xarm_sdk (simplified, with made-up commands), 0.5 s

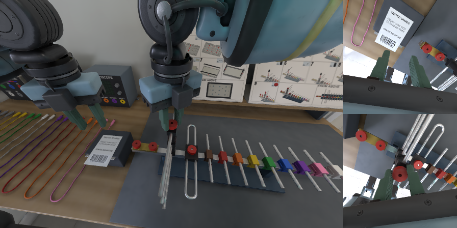R 410 28 221, 1 0 -100, 61 -79 0, 27. L 393 231 215, 1 -1 -100, 29 -96 1, 38. Base. Camera 211 8 428, 74 7 -67, 10 -99 0
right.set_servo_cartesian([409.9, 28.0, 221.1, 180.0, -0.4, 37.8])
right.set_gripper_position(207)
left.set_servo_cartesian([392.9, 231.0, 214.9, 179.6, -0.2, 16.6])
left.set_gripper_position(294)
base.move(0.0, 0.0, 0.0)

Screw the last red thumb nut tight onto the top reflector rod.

right.set_servo_cartesian([410.0, 27.9, 220.8, 180.0, -0.4, 34.3])
right.set_gripper_position(8)
left.set_servo_cartesian([392.7, 231.1, 214.6, 179.6, -0.2, 16.6])
